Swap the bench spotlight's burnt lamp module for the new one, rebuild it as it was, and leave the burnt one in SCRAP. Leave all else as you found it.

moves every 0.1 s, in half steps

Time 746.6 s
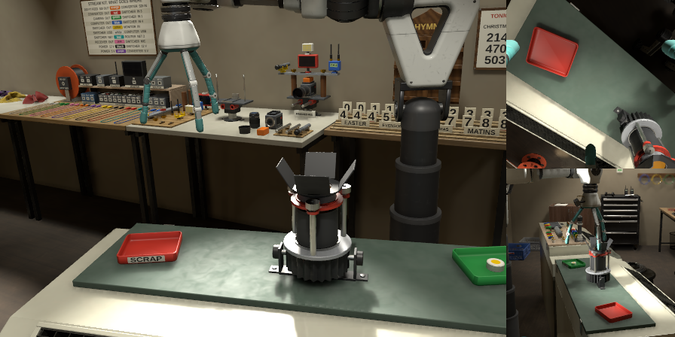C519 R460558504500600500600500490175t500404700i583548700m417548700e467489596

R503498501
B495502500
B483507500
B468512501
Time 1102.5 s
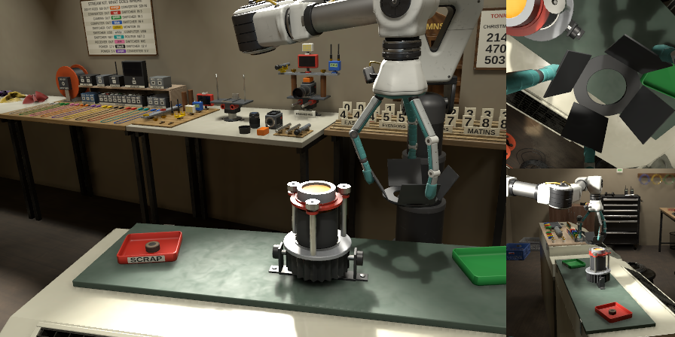C519 R556576448500600499600500490125t500458699i573541699m429539699e503514520

R377466547502514499500i478492503m522492503
R377474550501512502500
R376476548501512502500
R378478549501512502500
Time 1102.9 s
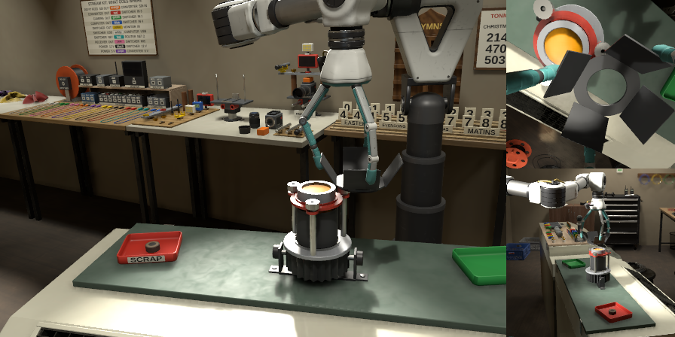C519 R535572455500600500599500483125t500458699i573541699m429540699e491511533

R384484546501512502500
R407494538500512500500e460486565
R435502527500510500500
R466504517
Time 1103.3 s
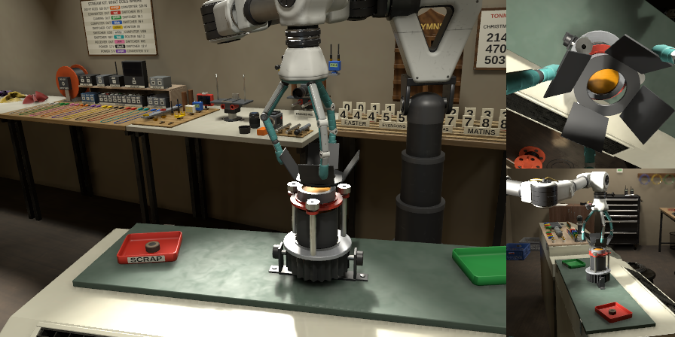C519 R520571461500600500597500477125t500458699i573541699m429540699e484508544

hold
hold
Ri477493503m522493503
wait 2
R504508503
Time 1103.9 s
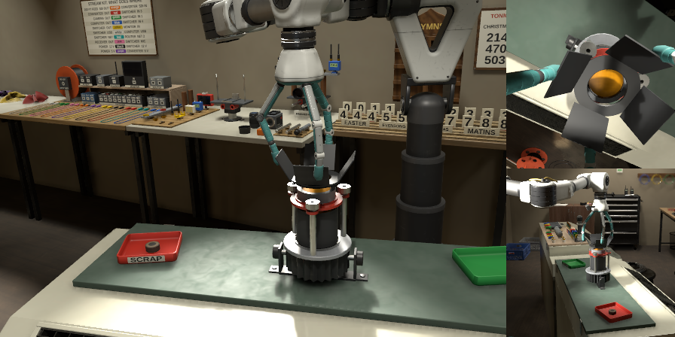C519 R519572462500600500597500476125t500458699i573542699m429540699e483508546

R505518502
R505524502
R504518503
R504510503
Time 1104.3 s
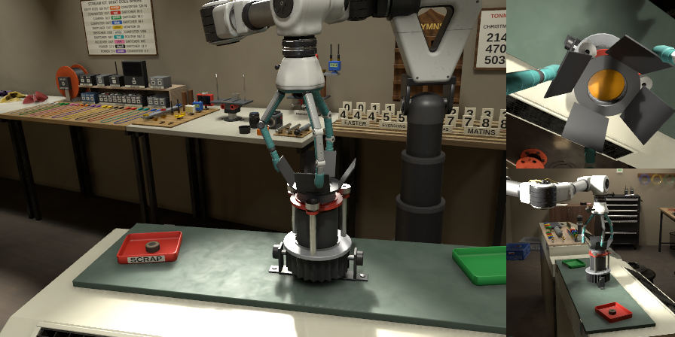C519 R519575462500600500597500476125t500458699i573541699m429540699e483510546

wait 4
Rt500506499i483494503m517495503
Rt500502500i494498501m506498501
Rt500499500i501500500m499500500
Rt500499500i501501500m499501500
R503498501t500498500i501501501m499501501
R503496501t500498500i501501501m499501501
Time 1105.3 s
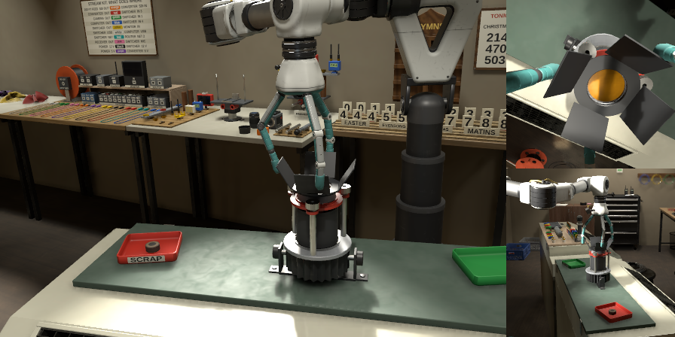C519 R519576462500600500597500476132t500455699i576543699m425541699e483510546

R503488501t500493500i504503500m497503500
R504476503t500482500i508506500m492505500
R504464503t500473501i507505500m492506500
R504456503t500468500
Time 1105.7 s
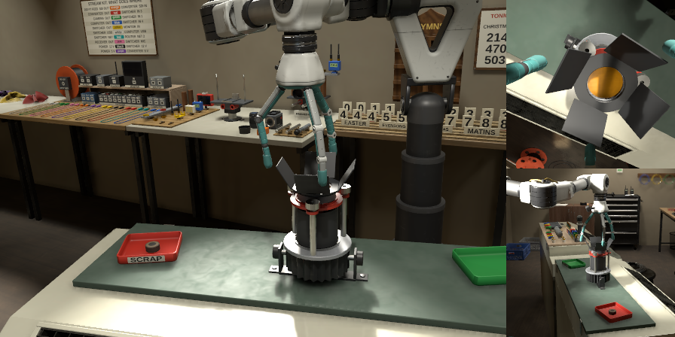C519 R519573462500600500597500476162t500431700i584548699m417548699e483509546

R509462500t500471500
R517472498t500478500
R529486495
R536494494
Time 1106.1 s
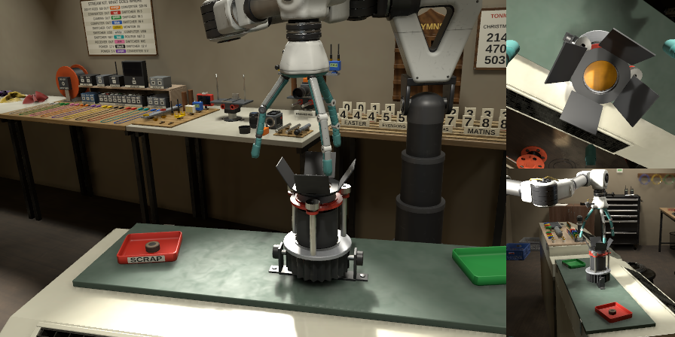C519 R522569461500600500597500476175t500404700i584549699m416548699e484508544

R534496495
R525498495
hold
R507498501
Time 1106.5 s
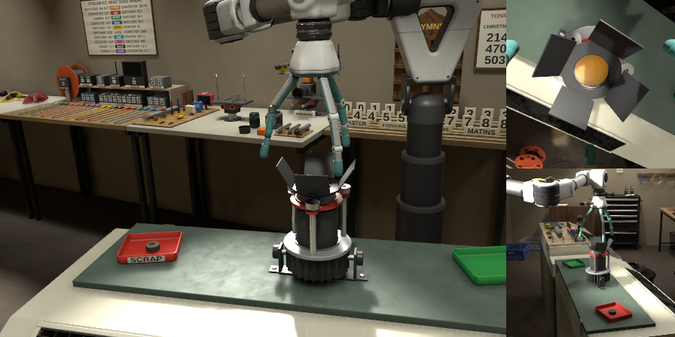C519 R525569460500600500597500476175t500404700i584549699m416548699e485508542

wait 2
Rt500505500i495497500m505497500
Rt500511500i490494500m510494500
Rt500511500i490494500m510494500
Rt500511500i490494500m510494500
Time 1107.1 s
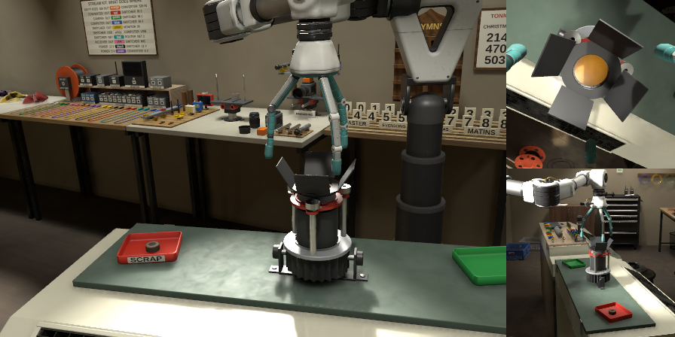C519 R525569460500600500597500476158t500414700i574543700m426543700e485508542

Rt500511500i490494500m510494500
Rt500511500i490494500m510494500
Rt500510500i490494500m510495500
Rt500511500i490494500m510494500
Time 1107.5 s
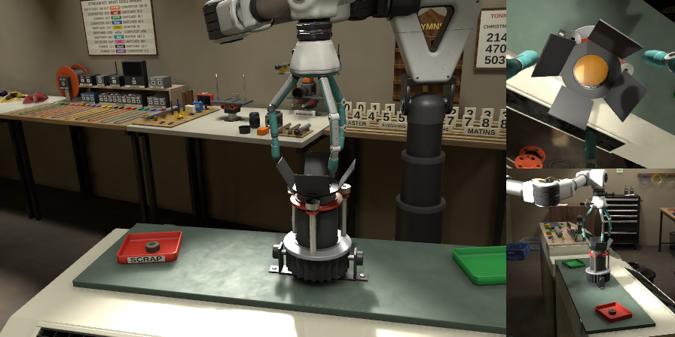C519 R525569460500600500597500476130t500428700i562536700m438535700e485508542

Rt500511500i490494500m510494500
Rt500510500i490494500m510494500
Rt500511500i490494500m510494500
Rt500511500i490494500m510494500
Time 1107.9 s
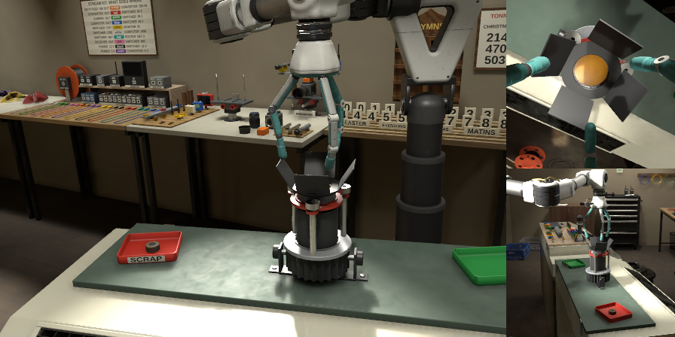C519 R525569460500600500597500476101t500442700i549528700m451528700e485508542

Rt500511500i490494500m510494500
Rt500511500i490494500m510494500
R504504503t500512500i489494500m510494500
R504512503t500512500i490495500m510495500
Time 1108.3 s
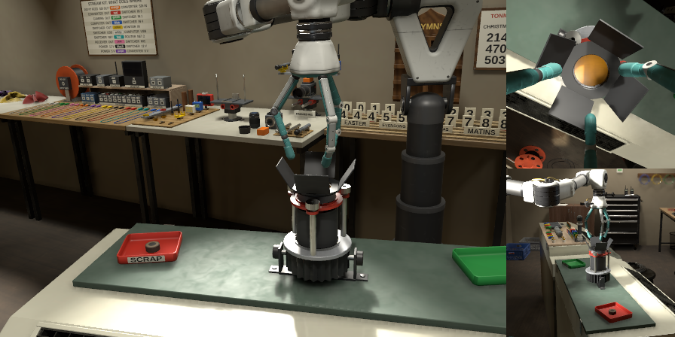C519 R525569460500600500597500476071t500457700i536521700m464521700e485508542

R502526504t500504499i495498499m505497499
R502534504t500509498i489494498m512494498
R501540502t500502500i498499500m502499500
R503542501t500507499i493496499m507496499
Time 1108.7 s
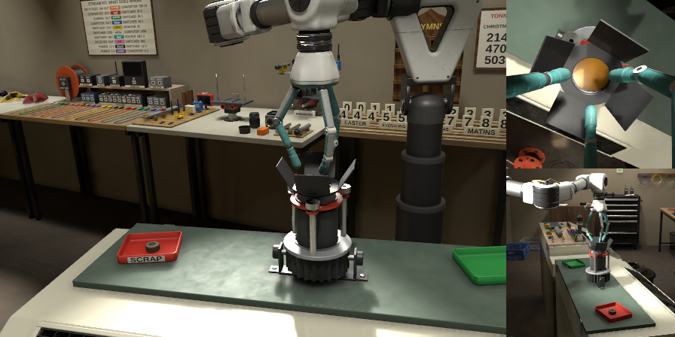C519 R525574460500600500597500476048t500467699i526515698m475515698e485510542

R504538503t500498501i504502501m496502501
R504532503
R504524503e499504503
R502518504e500500500
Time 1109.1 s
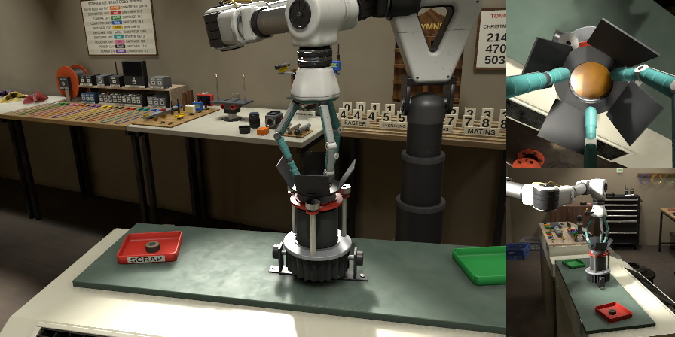C519 R525580460500600500597500476055t500466700i529517699m471517699e485513543

R501514502
R503512501
R503516501m499500500
R503520501m498501500
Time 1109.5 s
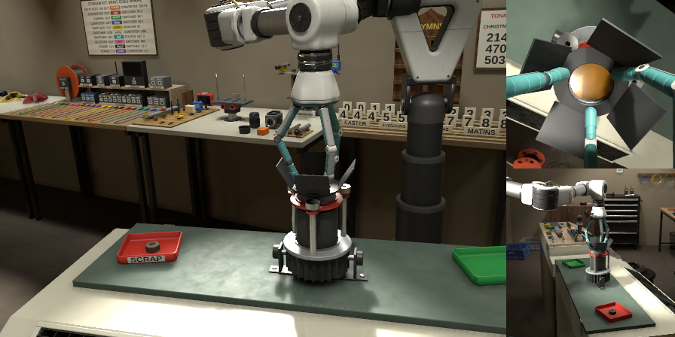C519 R525581460500600500597500476055t500465699i530517699m472517699e485512543

R501524502
R501528502i500501501m498501501
Rt500501500
Ri500501502
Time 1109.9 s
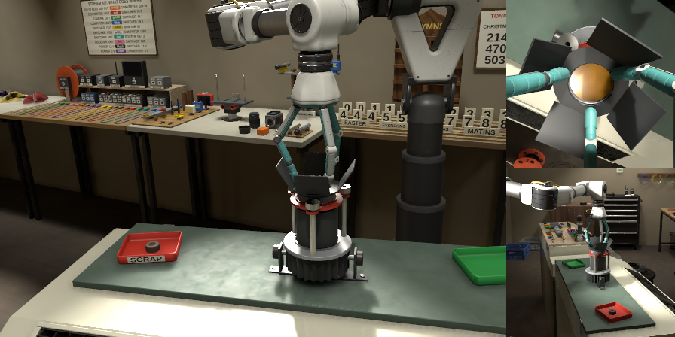C519 R525582460500600499597500476055t500465699i530517698m472517699e485513542

Ri500501501m499500501
Rt500505500i494497500m506496500
Rt500510498i487493498m512493497
Rt500514497i483491496m517490496
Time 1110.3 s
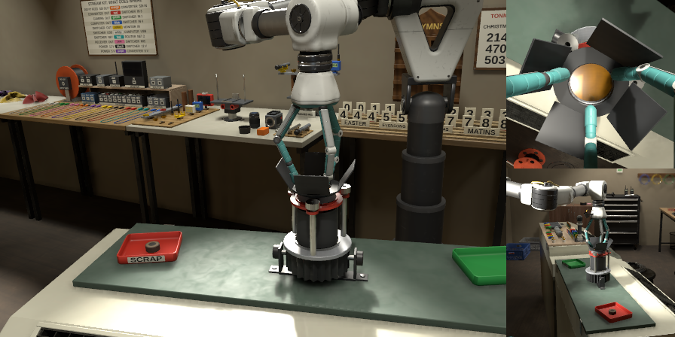C519 R525582460500600499597500476053t500466699i530517698m474515698e485513542

R503508501t500512498i484491497m513493497
R502476499t500502500i495497500m497502501
R508442498499498498500t500491503i514508504m484509504
R507412501t500487503i518510504m481511504
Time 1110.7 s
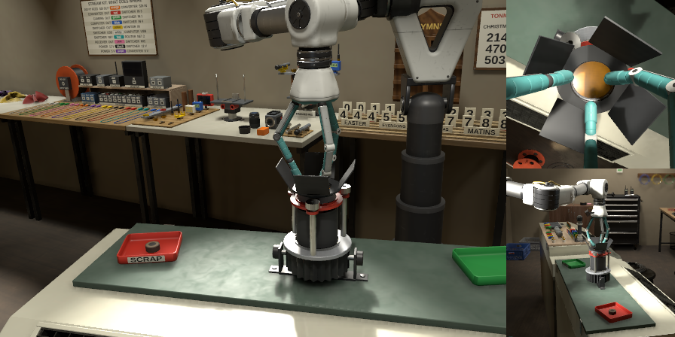C519 R525580460500600500597500476039t500471698i521512697m479512697e485512542

R506414506i512507502m487507502
R504442507
hold
hold
